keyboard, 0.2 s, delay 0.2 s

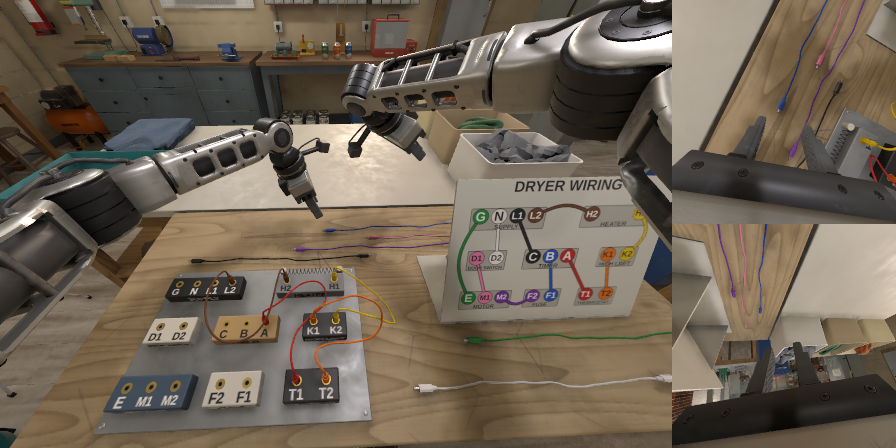R 183 249 489, 66 68 32, -46 2 89, 26. L -54 382 449, 33 94 9, 28 0 -96, 50. Base. Head 0 45. Camera 1296, 0 71 71, 100 0 0

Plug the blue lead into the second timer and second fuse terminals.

L> f1
